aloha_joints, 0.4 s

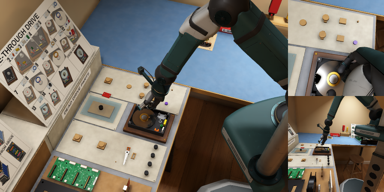R joints -46 46 115 8 115, 389 371 83, -11 67 -73, 37 -66 -66, 26, tips 16 19 107, 16 75 108, 6 43 74. Torso joints 740. Base. Camera -340 606 1145, 59 -19 -79, -31 -95 0
[-0.796, 0.800, 2.004, 0.139, 2.006, 0.27, 0.016, 0.019, 0.107, 0.016, 0.075, 0.108, 0.006, 0.043, 0.074, 0.740, 0.000, 0.000, 0.000]

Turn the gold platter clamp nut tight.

[-0.774, 0.810, 2.030, -0.007, 1.493, 0.27, 0.016, 0.018, 0.106, 0.016, 0.075, 0.108, 0.006, 0.043, 0.074, 0.740, 0.000, 0.000, 0.000]
